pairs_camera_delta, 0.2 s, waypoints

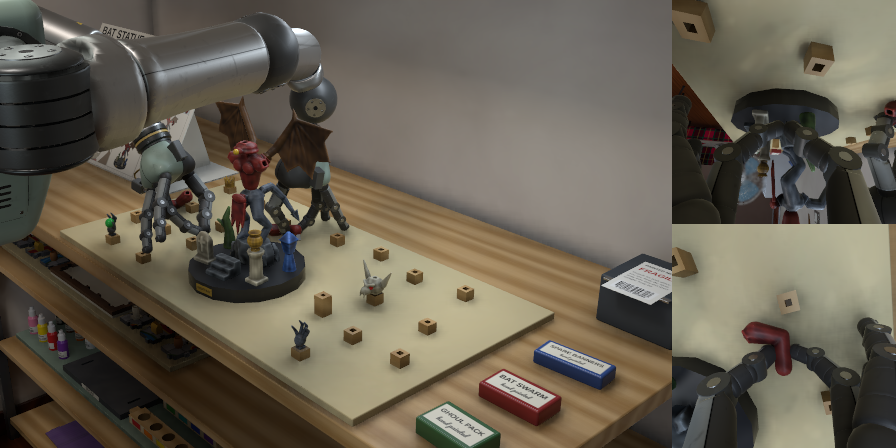R -72 2 1557, -16 86 48, 85 -13 51, 10, tips 0 -16 145, 23 77 145, 0 12 146, -23 89 140. L -221 3 1459, 48 87 -8, 65 -30 70, 0, tips 0 8 144, 23 -90 138, 0 -6 146, -23 -90 138. Base. Camera 638, 0 -92 -39

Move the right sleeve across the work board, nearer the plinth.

R: position x=+0 y=+0 z=+0 grip=-1 thumb thumb_x=+0 thumb_y=-1 thumb_z=+0 index index_x=+0 index_y=+0 index_z=+0 middle middle_x=+0 middle_y=+0 middle_z=+0 ring ring_x=+0 ring_y=+0 ring_z=+0 | L: position x=+0 y=+0 z=+0 thumb thumb_x=+0 thumb_y=-3 thumb_z=-1 index index_x=+0 index_y=+0 index_z=+0 middle middle_x=+0 middle_y=+4 middle_z=-1 ring ring_x=+0 ring_y=+0 ring_z=+0 | base forward=+0 left=+0 turn_left=+0.0
